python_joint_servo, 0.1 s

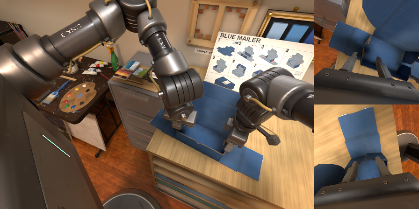R joints 100 8 -116 82 -67 13 56, 570 -98 58, 1 0 -100, -95 -31 -1, 52. L joints 108 -1 -119 114 -71 -10 52, 481 74 78, 33 13 -94, 48 -87 5, 55. Torso joints 764. Base. Camera 205 -134 584, 39 52 -76, 77 -63 -3
right.servo_j([1.742, 0.139, -2.018, 1.423, -1.174, 0.222, 0.975])
right.gripper.move(0.052)
left.servo_j([1.879, -0.010, -2.069, 1.994, -1.241, -0.174, 0.905])
left.gripper.move(0.055)
torso.move(0.764)
base.move(0.000, 0.000, 0.000)

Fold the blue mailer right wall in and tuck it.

right.servo_j([1.726, 0.132, -2.028, 1.407, -1.167, 0.220, 0.966])
left.servo_j([1.844, -0.007, -2.129, 1.992, -1.226, -0.280, 0.732])
torso.move(0.763)
